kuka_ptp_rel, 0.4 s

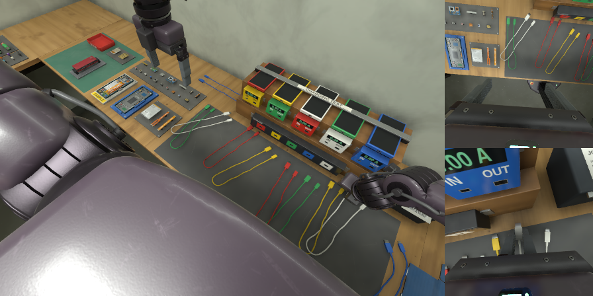R joints 84 36 -115 96 -49 -33 152, 548 -164 848, 46 -6 -89, -13 -99 0, 14. L joints 11 131 -4 119 -76 38 118, 352 418 1160, 0 0 -100, 0 -100 0, 110. Torso joints 777. Base. Camera 108 44 1473, 40 33 -85, 63 -78 0

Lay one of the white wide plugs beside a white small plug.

R: PTP_REL {A1 -0.96, A2 -0.75, A3 -0.90, A4 -2.27, A5 0.46, A6 -1.08, A7 3.55}
R: GRIP(0.2)
L: PTP_REL {A1 0.10, A2 -0.03, A3 -0.07, A4 0.06, A5 -0.01, A6 -0.03, A7 0.00}
